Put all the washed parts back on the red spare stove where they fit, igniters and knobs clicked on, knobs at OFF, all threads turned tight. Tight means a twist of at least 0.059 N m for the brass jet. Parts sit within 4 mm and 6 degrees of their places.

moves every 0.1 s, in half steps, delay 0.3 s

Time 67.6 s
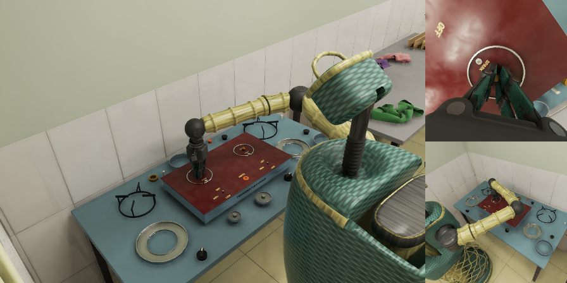C534 R471745556500600500413500549010e585678593

R500498498500602500500e500498500
R500498498500602500500e500498500
R500498498500600500500e500498500
R500498498500602500500e500500500
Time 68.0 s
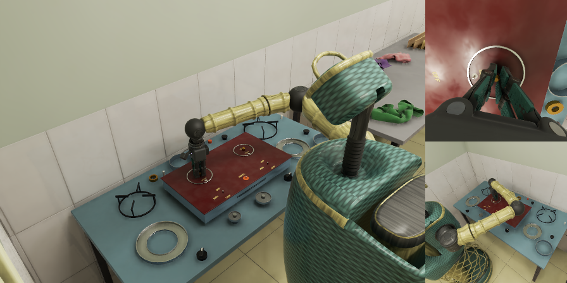C534 R471745556500600500470500595010e585678593

R500498498500602500500
R500498498500600500500e500498500
R500498498500602500500
R500498498500600502500e500500500
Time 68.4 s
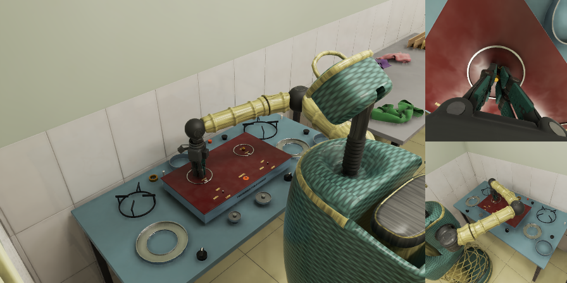C534 R471745556500600500544500590010e585678593

R500498498500602502500
R500498498498600500500e500500500
R500498498498602500500e500502500
R500498498500602500500e500502500
